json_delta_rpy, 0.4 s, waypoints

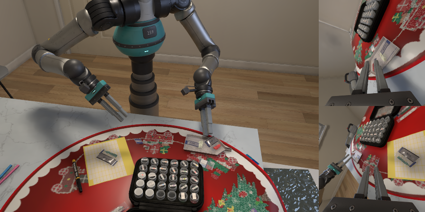R 317 -266 120, 64 41 -65, -20 -73 -65, 13. L 493 -18 52, 73 -46 -50, -61 -13 -78, 15. Camera 970 -541 694, -66 44 -61, 55 83 -1

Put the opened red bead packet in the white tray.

{"right": {"position": {"x": 0.1, "y": 0.3, "z": -0.3}, "rotation": {"roll": 0.0, "pitch": 0.0, "yaw": 0.1}}, "left": {"position": {"x": -1.1, "y": 1.0, "z": 0.9}, "rotation": {"roll": 0.1, "pitch": 0.0, "yaw": 0.0}}}
